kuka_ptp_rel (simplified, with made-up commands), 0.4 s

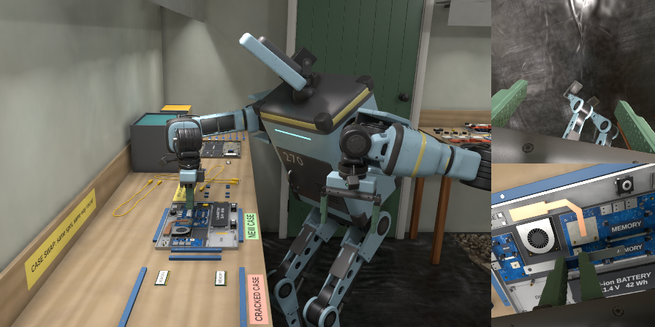R joints 111 27 -80 100 83 -98 107, 501 -98 81, 0 -1 -100, -58 -81 1, 15. L joints 137 90 -92 135 -80 100 -106, 334 389 153, 0 0 -100, 47 -88 0, 110. Torso joints 364. Base. Camera 1128 1029 591, -57 -77 -28, -80 59 1

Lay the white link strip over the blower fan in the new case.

R: PTP_REL {A1 -0.52, A2 -7.83, A3 -2.21, A4 -8.19, A5 -2.02, A6 2.31, A7 -0.23}
R: GRIP(11.0)
L: PTP_REL {A1 0.14, A2 -0.02, A3 0.13, A4 0.01, A5 0.15, A6 0.14, A7 0.06}
SET_torso({t1 -0.9})
